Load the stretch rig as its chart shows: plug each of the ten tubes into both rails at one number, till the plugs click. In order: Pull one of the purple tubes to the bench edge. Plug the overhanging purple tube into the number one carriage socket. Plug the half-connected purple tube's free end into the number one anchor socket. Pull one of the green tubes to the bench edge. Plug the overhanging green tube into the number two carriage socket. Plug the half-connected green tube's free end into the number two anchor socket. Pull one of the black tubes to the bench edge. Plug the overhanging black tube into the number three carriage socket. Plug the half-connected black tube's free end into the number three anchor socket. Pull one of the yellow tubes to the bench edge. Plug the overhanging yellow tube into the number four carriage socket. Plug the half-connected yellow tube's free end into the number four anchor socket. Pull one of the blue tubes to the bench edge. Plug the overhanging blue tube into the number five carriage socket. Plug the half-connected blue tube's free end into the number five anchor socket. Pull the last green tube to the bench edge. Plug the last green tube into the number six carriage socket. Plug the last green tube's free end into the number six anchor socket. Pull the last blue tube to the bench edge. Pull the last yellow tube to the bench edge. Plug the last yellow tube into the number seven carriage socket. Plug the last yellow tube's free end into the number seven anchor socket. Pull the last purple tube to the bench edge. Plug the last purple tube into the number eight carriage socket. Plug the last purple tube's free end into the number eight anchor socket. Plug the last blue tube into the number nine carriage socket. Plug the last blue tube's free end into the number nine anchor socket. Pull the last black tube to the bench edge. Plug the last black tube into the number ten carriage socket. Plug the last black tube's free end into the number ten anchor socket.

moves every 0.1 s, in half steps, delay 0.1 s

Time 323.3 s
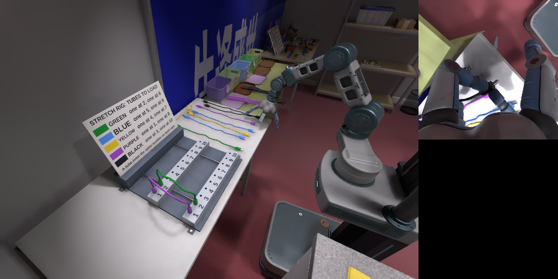C541 R591675493483598510451500413008t500487627i600500655m500514627r397500654e638563449

R583510455504500508500e571480465
R579516455502502508500r503500502
R571518459502502506500
R559524467
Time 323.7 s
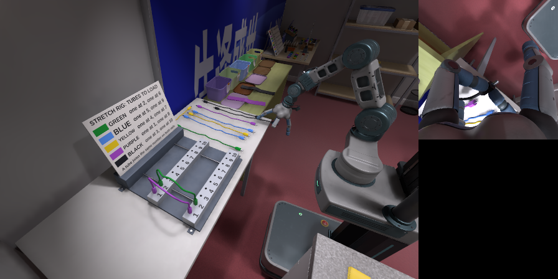C541 R605678485478597512450500413008t500487627i598500656m500514627r401500655e649560443

R548526473
R530518483
R512508494
Ri499500500r500500499
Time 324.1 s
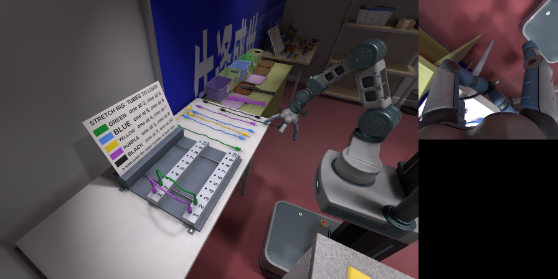C541 R614682481478597513450500413008t500487627i598500656m500514627r401500656e654559442

hold
Rr501500500
Rt500503497i502500499m500495495r500500501
Rt500497499i512500494m500501498r491500495
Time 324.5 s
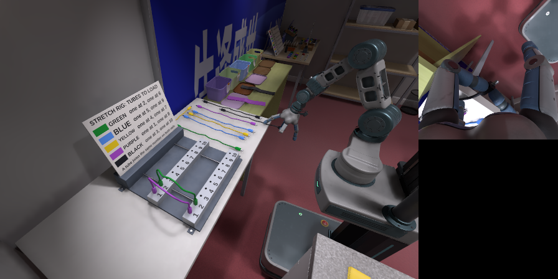C541 R614682481478597513450500413008t500487627i597500656m500514627r400500655e654559442

Rt500490500i515500492m500508500r485500491
Rt500488501i519500488m500511501r485500490
Rt500491501i514500490m500510501r486500490
Ri511500491r488500491
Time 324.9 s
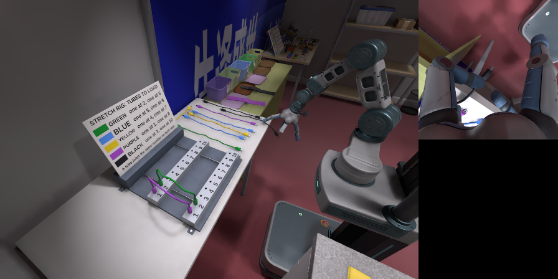C541 R614682481478597513450500413029t500476628i616500645m500523627r385500645e654559442

Ri508500493r491500493
hold
hold
hold
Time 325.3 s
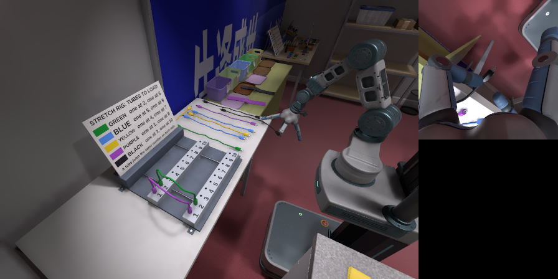C541 R614682481478597513450500413032t500474628i623500639m500525627r376500638e654559442

R500496500
R500488500
R496478502498500496500
R490464504492500486500
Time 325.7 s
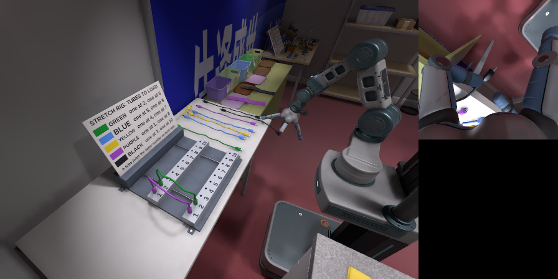C541 R614680481478597512450500413032t500474628i624500638m500526627r376500638e654559441

R486458508490500480500
R486464506490498482500
R492476504492500488500
R496488502496500494500
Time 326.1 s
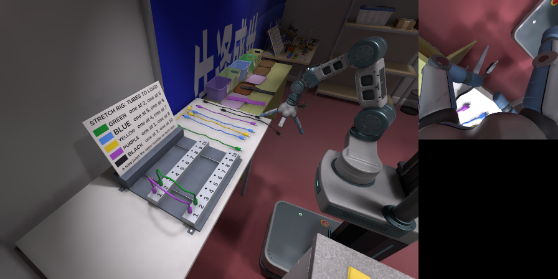C541 R612673482489599506451500413032t500474628i624500638m500526627r376500638e652556440

hold
hold
hold
Rt500498503i499500501m500502503r501500501
Rt500487517i493500506m500513517r507500506
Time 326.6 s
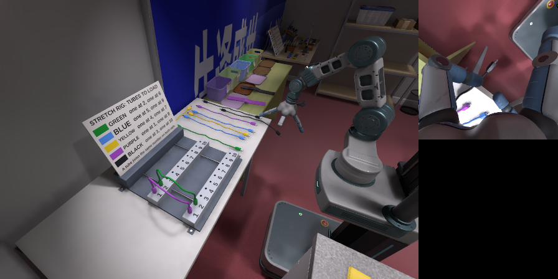C541 R611672482491599505450500413032t500474628i624500638m500526627r376500638e651556440

Rt500467528i482500513m500538530r518500513
Rt500446526i474500517m500552528r526500517
Rt500448512i476500514m500553514r524500514
Rm500535502r515500508
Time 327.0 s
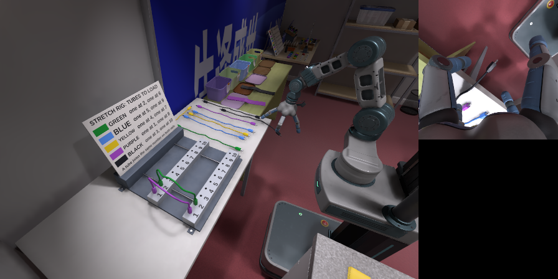C541 R611672482491599505451500413136t500420660i601500654m500575660r399500654e651556440

Rt500486498m500518497
hold
Ri499500500
R500500500498502498500t500511500i489500500m500490500r512500500
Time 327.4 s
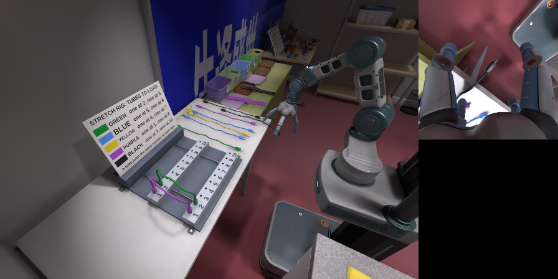C541 R611672482491599505451500413160t500407658i594500658m500593658r406500658e651556440

R498500500498508496500t500512500i488500500m500488500r513500500
R496500502496514496500t500510499i489500499m500488499
R494500502496516494500t500510499i490500499m500489499r510500499
R496500502496516494500t500511500i489500500m500488500r511500500
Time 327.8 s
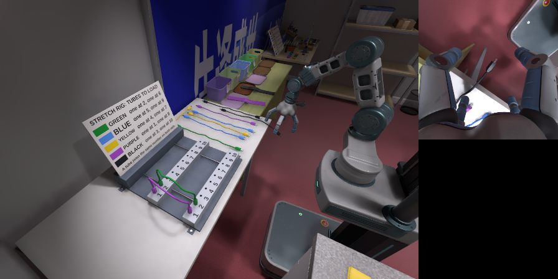C541 R611672482494600503443499418139t500421658i580500657m500579657r420500658e649557441

R496500502496516494500t500512500i488500500m500487500r511500500
R496498504496514494500t500512500i488500500m500487500r511500500
R494498504496514494500t500511500i488500500m500488500r511500500
R494500502496516494500t500512500i488500500m500488500r511500500
